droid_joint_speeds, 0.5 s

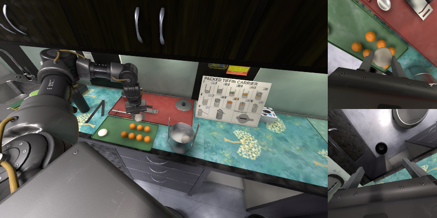R joints -5 132 -6 120 -57 30 128, 355 -523 328, 0 0 -100, 0 100 0, 110. L joints 101 62 -115 112 -74 -1 2, 440 432 127, 0 0 -100, 68 -73 0, 48. Torso joints 806. Base. Head 33 44. Camera 119 45 666, 61 39 -69, 54 -84 0

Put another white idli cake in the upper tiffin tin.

[0.01, 0.01, 0.00, 0.00, 0.00, 0.01, 0.00, 0.00, 0.17, -0.62, -0.06, -0.12, 0.10, 0.24, 0.19, 0.57, -0.005, 0.000, 0.000, 0.000, 0.00, 0.00]
